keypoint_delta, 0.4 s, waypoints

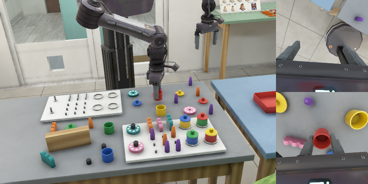R 56 636 1155, 0 100 0, -28 0 -96, 41. L 337 513 1453, 0 100 -1, -88 0 -48, 110. Base. Camera 686, -3 47 88, 100 5 0

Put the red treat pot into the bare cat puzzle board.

R430444487497500491502501509 L500500500499500500499500500 B500500500
